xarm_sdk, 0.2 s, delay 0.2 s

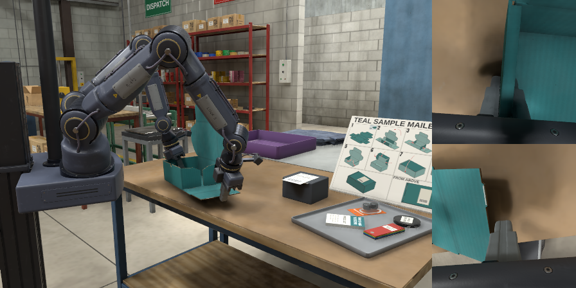R 459 -278 50, -1 42 -91, 3 -91 -42, 0. L 452 152 25, 31 -9 -95, 3 -99 10, 9. Base. Camera 22 -1326 443, 36 91 -19, 93 -37 -2
right.set_servo_cartesian([458.7, -277.6, 50.3, -155.0, -0.2, 1.5])
right.set_gripper_position(0)
left.set_servo_cartesian([451.9, 152.3, 24.7, 173.9, -17.9, 3.6])
left.set_gripper_position(71)
base.move(0.0, 0.0, 0.0)

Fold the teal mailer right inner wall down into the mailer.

right.set_servo_cartesian([457.7, -268.1, 22.5, -154.9, -0.2, 1.5])
left.set_servo_cartesian([451.8, 152.4, 24.7, 173.7, -17.9, 3.7])
left.set_gripper_position(3)
base.move(0.2, 0.0, 0.0)
